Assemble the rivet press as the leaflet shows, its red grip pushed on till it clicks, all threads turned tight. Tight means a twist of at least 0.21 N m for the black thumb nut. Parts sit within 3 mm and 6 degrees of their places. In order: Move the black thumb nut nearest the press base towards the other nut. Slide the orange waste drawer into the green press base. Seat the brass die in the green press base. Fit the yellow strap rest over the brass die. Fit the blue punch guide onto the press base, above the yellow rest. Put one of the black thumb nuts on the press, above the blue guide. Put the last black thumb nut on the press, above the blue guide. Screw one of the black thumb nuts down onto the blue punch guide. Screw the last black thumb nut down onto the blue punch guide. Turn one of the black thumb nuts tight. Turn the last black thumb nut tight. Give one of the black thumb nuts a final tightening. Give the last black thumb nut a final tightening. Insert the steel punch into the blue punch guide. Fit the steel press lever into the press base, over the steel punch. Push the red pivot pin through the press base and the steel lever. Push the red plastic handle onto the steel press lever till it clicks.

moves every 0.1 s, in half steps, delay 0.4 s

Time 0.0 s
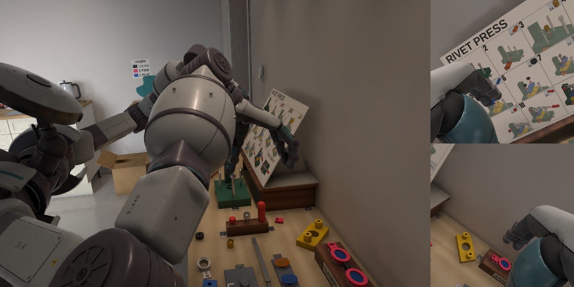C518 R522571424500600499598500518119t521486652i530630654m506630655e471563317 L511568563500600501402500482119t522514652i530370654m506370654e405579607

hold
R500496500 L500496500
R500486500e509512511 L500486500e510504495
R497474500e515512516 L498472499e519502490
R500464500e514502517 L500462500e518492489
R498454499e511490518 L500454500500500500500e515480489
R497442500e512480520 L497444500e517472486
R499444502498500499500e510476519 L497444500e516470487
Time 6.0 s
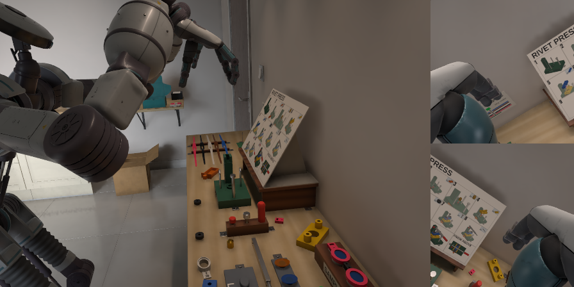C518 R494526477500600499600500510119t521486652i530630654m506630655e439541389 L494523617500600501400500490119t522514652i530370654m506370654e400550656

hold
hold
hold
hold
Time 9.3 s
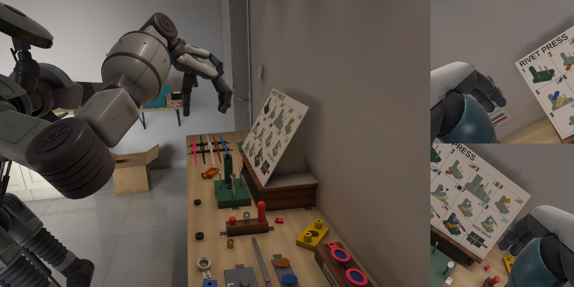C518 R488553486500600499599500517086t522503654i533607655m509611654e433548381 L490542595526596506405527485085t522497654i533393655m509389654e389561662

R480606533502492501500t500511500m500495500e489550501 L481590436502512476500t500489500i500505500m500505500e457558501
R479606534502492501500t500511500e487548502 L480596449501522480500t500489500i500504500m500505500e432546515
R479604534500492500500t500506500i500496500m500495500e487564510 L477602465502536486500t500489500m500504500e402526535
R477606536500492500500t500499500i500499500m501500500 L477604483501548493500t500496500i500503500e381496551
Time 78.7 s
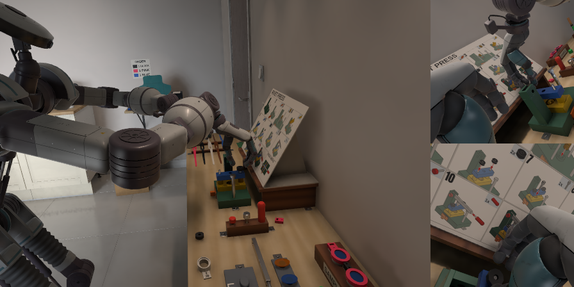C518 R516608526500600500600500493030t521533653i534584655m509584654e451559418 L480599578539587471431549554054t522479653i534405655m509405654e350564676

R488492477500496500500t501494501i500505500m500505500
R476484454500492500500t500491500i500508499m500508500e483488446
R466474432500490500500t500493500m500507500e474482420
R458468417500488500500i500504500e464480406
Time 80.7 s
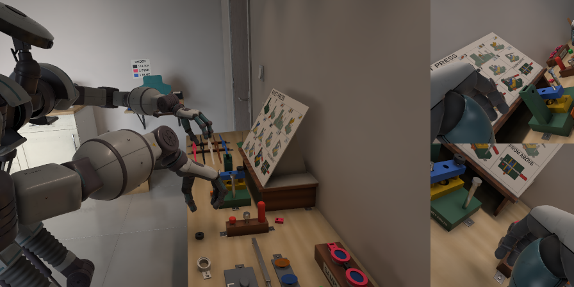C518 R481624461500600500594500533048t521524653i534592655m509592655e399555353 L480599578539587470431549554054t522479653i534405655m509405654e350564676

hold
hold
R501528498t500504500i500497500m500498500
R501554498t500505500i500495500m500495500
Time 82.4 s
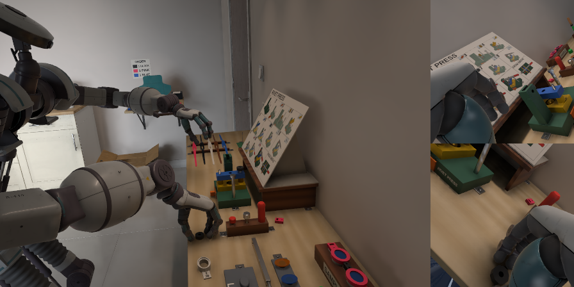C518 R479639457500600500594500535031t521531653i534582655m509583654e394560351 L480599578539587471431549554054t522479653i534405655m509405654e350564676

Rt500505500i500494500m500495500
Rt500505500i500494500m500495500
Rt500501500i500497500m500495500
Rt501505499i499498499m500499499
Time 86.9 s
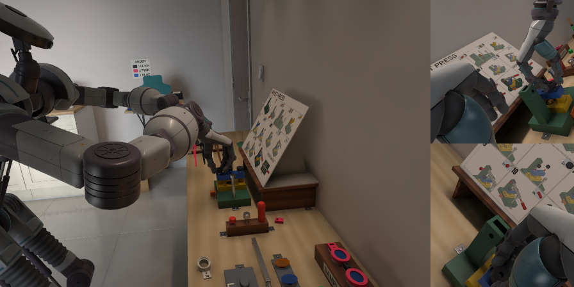C518 R497614524500600500592501540018t521536653i534574655m509574654e444563402 L480599578539587471431549554054t522479653i534405655m509405654e350564676

R500502500497520500500
hold
Rt504512497
Rt503509498i499495499m500496499 Lt500498500i500502500m500501501
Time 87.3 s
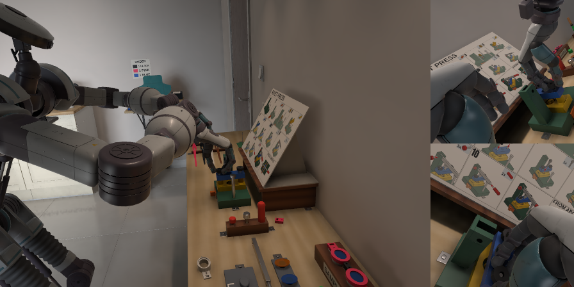C518 R497614524500600501599500488018t519536653i534574655m509574654e448566413 L480599578539587471431549554054t522479653i534405655m509405654e350564676

Rt501503500i500498500m500499500 Lt500495500i500505500m500504501
Rt499500500i500501500m500501500
Rt500499500 Lt500495500i500505500m500506500
Rm500501500 Li500502500m500502499
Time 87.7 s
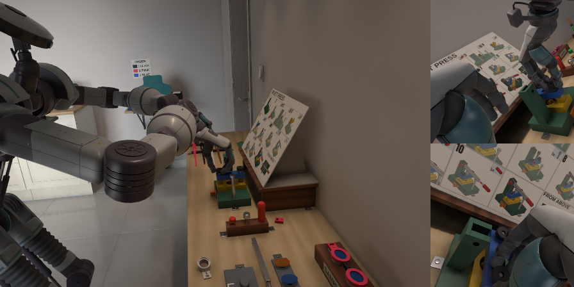C518 R497614524500600500599500484018t520536653i534574655m509574654e448566414 L480599578539587471431549554054t522479653i534405655m509405654e350564676

Rt500499500i500501500m500501500 Lt501487498i499507499m499507498
Rt500497500i500503500m500503500 Lt500499500i500501500m500501500
Rt501494500i499509500m500509500 Lt500494499i500504500m500504500
Rt502496500 Lt499505501i500498501m500498501
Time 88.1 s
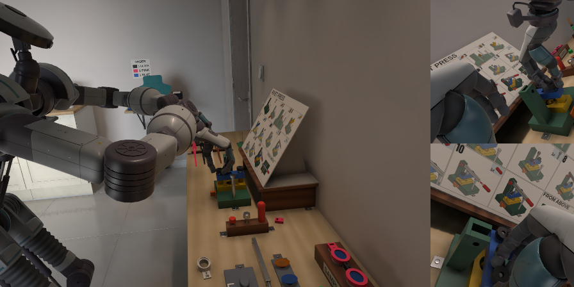C518 R497614524500600500599500484021t519534653i535576655m509576654e448566415 L480599578539587471431549554043t522474653i534410655m509410655e350564676

Rt502499500i499505500m500505500
R500496500t501502500 L503500497502498501500i500498500
R500478497 L512500476504490514500
R498458490503496497500 L525498453506482526500
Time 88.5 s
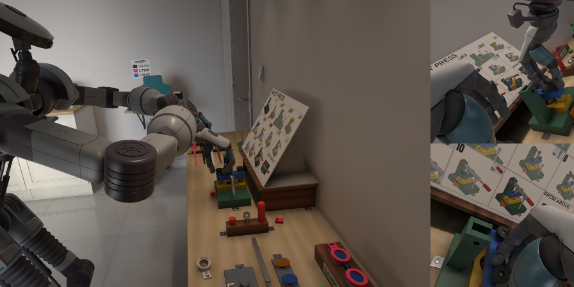C518 R497614524500600500599500484030t519530653i534581655m509581654e448566415 L480599578539587471431549554033t522468653i534414654m509414654e350564676

R494460458505480488500 L537496432509472536500
R490474423507462482500e449480375 L546496418513466543500e648552434
R486484399509454477500e421482343 L551492409515462547500
R483484394511450475500e397484334 L551490407517462548500
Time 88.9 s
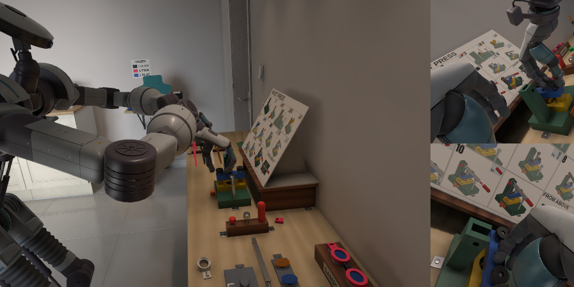C518 R497611524500600500599500484033t521531653i533584655m509584654e448564413 L481599575535590474426544551039t521472653i534412655m509412655e358568673

R480490394511448475500e379488339 L548494410517462548500
R483488396511448475500e367480347 L548496412517462548500
R483490396511448475500e360472362 L547498417515462547500
R483488396511448475500e357462378 L545498420515466544500
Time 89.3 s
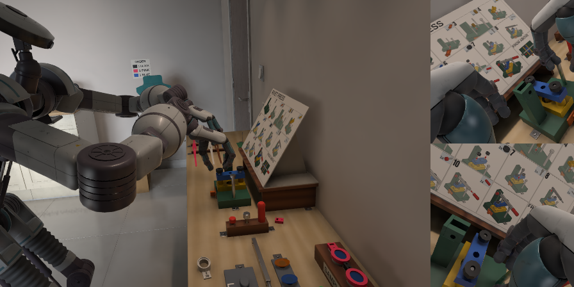C518 R495606509513599506598486510032t521532653i533584655m509584654e433561385 L490599559510599487406514533039t521472653i534412655m509412655e390577656

R482488398512450476500e366454401 L536500433513472537500
R485490406511456478500e386448424 L527498450511478528500
R488490424510464482500e415458451 L514500475505488515500
R494490445509472487500e445464472
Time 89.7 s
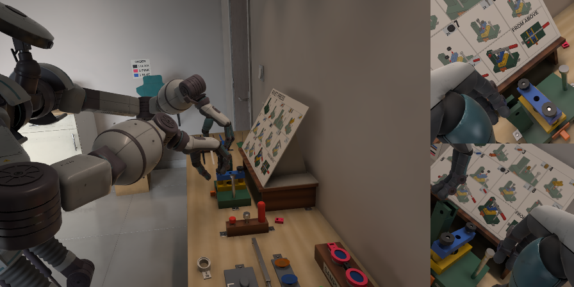C518 R492603488527594519584468544032t521532653i533584655m509584654e405555357 L498598542478597495403478505039t521472653i534412655m509412655e420574630

R498494472e472472484 L500500503
R501500490501496498500e494492498
L503500500
R501502498500500500500
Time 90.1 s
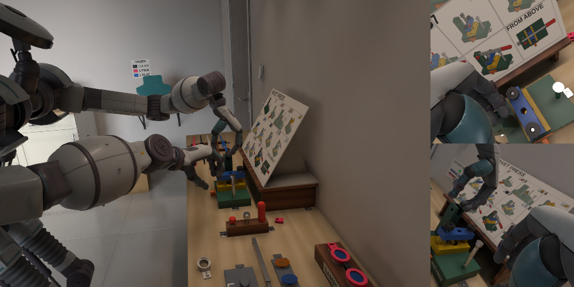C518 R489601471532588534562453563032t521532653i533584655m509584654e387546345 L502598533462592496408462491039t521472653i534412655m509412655e429571618

hold
hold
Lt501490500i496490500m497509500
Lt503474497i496477501m497518495
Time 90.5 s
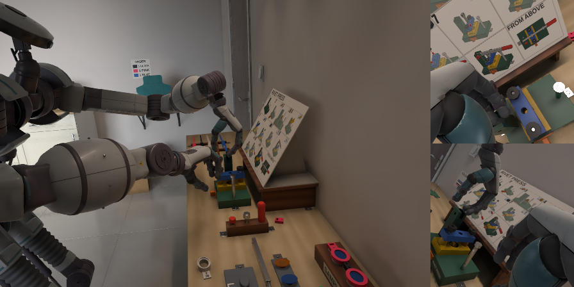C518 R489600469533587536558451565032t521532653i533584655m509584654e385545345 L502598533462592496408462491039t521472653i534412655m509412655e429571618

Lt507461486i496483501m498520491
Lt508460481i499489501m501520490
Lt508463476i500493500m501518488
Lt507470473i500493500m501517487
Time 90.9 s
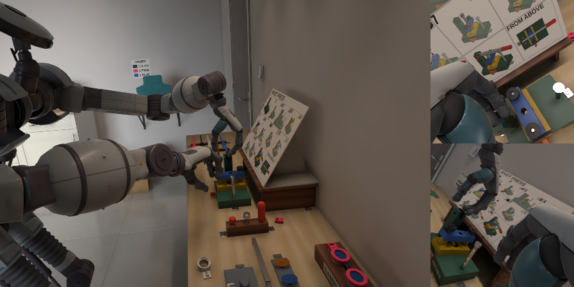C518 R489600469533587536558451565032t521532653i533584655m509584654e385545345 L502598533462592496408462492035t522467654i532407655m507416655e429571618

Lt506476476i500493500m500516486
Lt504483482i500495500m501514485
Lt502491492i500495500m500513485
Lt501495494i500495500m500511484
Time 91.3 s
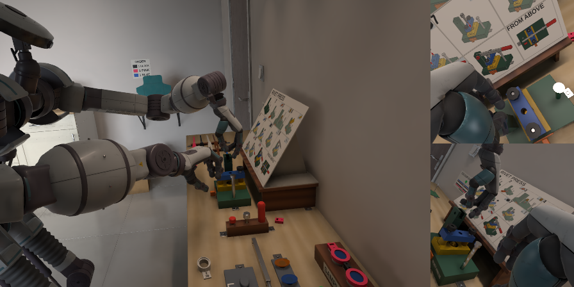C518 R489600469533587536558451565032t521532653i533584655m509584654e385545345 L502598533462592496408462492000t532414628i530387656m507445639e429571618

Lt501496493i500496500m500508486
Lt501496492i500495499m500504488
L499502502i500496499m500501491
L499514504m500499492
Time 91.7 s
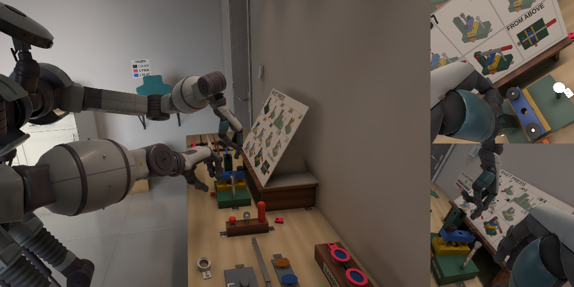C518 R489600469533587536558451565032t521532653i533584655m509584654e385545345 L502598533462592496408462492000t536402617i530377655m507462620e429571618

L501526508m500499493
L501534508m500498494
L502532507m500498494
L500532503m500497494
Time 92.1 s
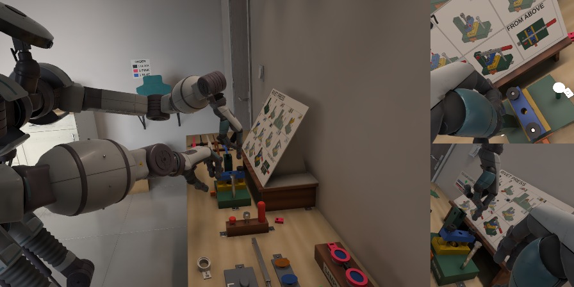C518 R489600469533587536558451565032t521532653i533584655m509584654e385545345 L502599534462593496408462491000t536403616i530370654m507466606e428572619

L500528500m500497494
L500516494m500497494
L502504486m500497494
L516500469m500497495
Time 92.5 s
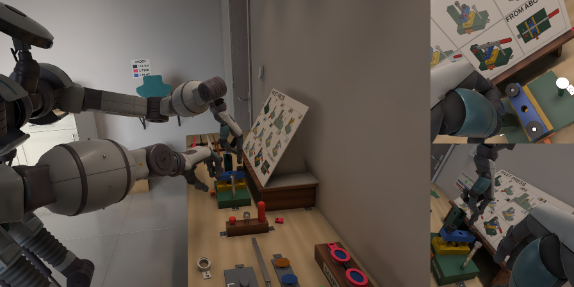C518 R489600469533587536558451565032t521532653i533584655m509584654e385545345 L503605535462592496408462492000t536402616i530370653m507463598e426575620

L528500455m500496495
L513500445i501500500m500496495
L484500442i505502501m500496495
L456500462i508508504m500496496e500506497
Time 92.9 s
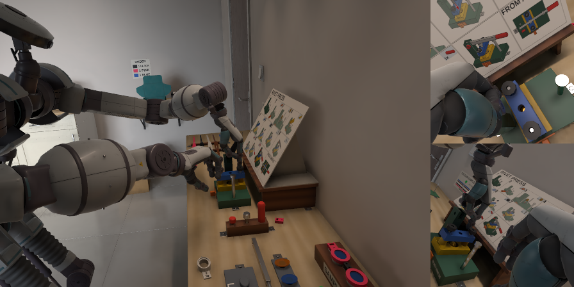C518 R489600469533587536558451565032t521532653i533584655m509584654e386545345 L503608533462592496408462491000t536402616i530370654m507459590e428576617

L440500493i507517506m500496496e486506522
L454498532i503519506m500496497
L481500553500500500500i499507502
L517502548i496500500m500499499
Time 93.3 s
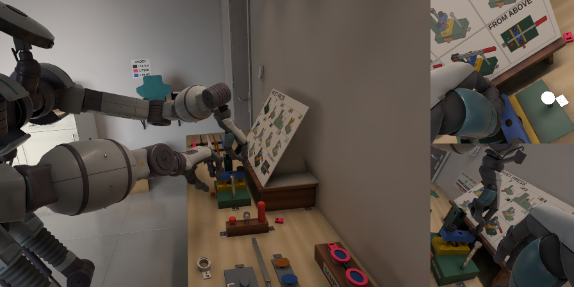C518 R489601469533587536558451565032t521532653i533584655m509584654e386545345 L504608523462593496408462491000t536401613i531365651m507454584e431577611

L541502529i496497499
L551500496i498496499
L544500467t500495494i499493497
L516500448i501495498
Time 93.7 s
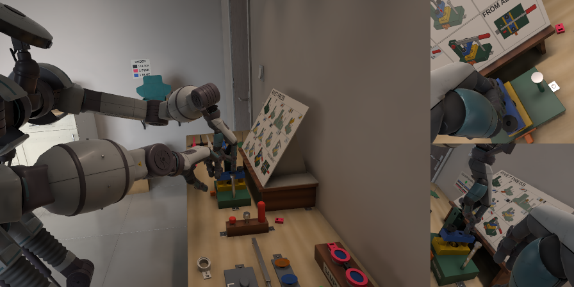C518 R488600469533587536558451565032t521532653i533584655m509584654e385545345 L497608530463593497407463491000t537403615i533374655m507450580e426577619

L486500443i505498499
L457500464i507505502e498506499
L443500493i507514505e485506524
L454498529i503518506
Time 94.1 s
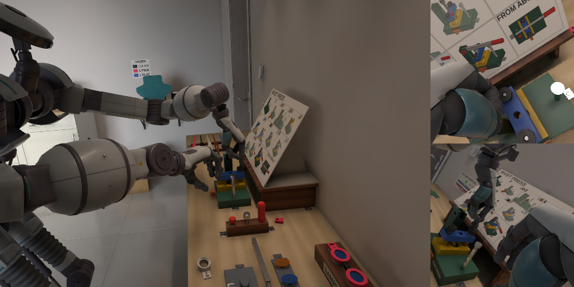C518 R489600469533587536558451565032t521532653i533584655m509584654e386545345 L506608529462592496408462490000t536402614i527367652m507450580e430576612

L480498551i499513504
L517500548i497502501
L542502531i497498499
L548502496i497497499
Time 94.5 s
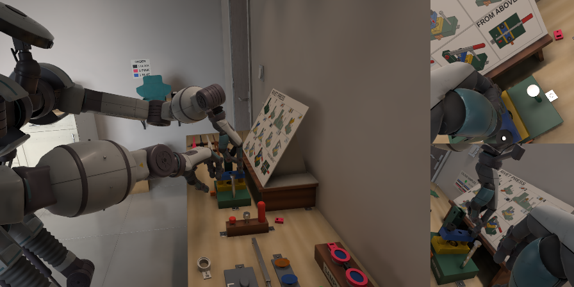C518 R489600468533587537558451565032t521532653i533584655m509584654e385545345 L498608523463593497408463491000t537403615i534370654m507450580e428577615

L544500467i498494498
L517500446i499494498
L486500443i504498499
L457500464i507506503
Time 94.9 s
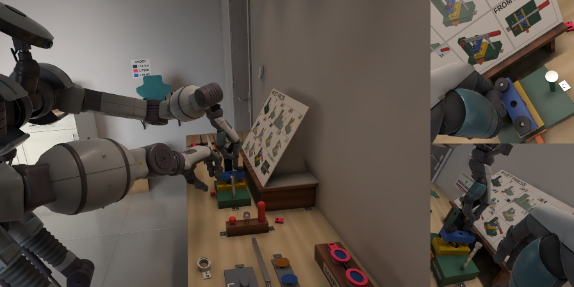C518 R489600469533587536558451565032t521532653i533584655m509584654e386545345 L502608533462593496408462491000t536404615i530372654m507450580e428576617

L444498494i508516506e486506522
L456498530
L480498551i503512504
L515500547
